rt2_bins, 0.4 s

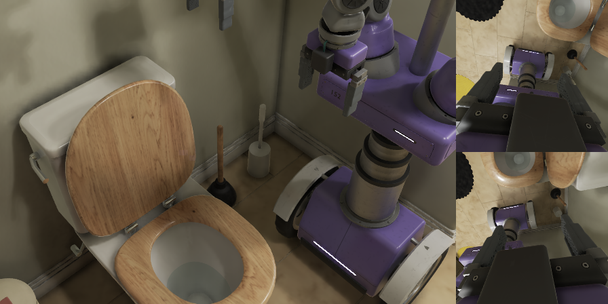R 426 -301 1147, 0 0 -100, 0 -100 0, 94. L 429 29 1128, 0 0 -100, 0 -100 0, 94. Camera 1068 431 1764, -47 -49 -74, -72 69 0

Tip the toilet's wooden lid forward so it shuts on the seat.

0 146 107 111 128 116 128 0 128 128 128 128 128 128 0
